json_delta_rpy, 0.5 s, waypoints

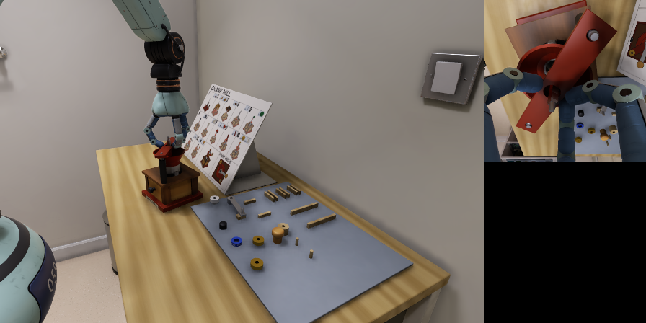R 394 248 155, 0 -8 -100, 88 -47 4, 18, tips 0 -34 134, 6 6 132, -6 6 132. Base. Camera 210 -494 428, 43 81 -39, 89 -46 3

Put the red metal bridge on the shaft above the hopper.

{"arm": {"position": {"x": -0.1, "y": 1.2, "z": -5.8}, "rotation": {"roll": 2.5, "pitch": 3.3, "yaw": 0.1}, "grip": 0.02, "thumb": {"thumb_x": 0.0, "thumb_y": 7.1, "thumb_z": -1.8}, "index": {"index_x": -5.4, "index_y": -5.2, "index_z": -4.2}, "middle": {"middle_x": 4.7, "middle_y": -5.0, "middle_z": -4.1}}, "base": {"forward": -0.1, "left": 0.0, "turn_left": 0.0}}
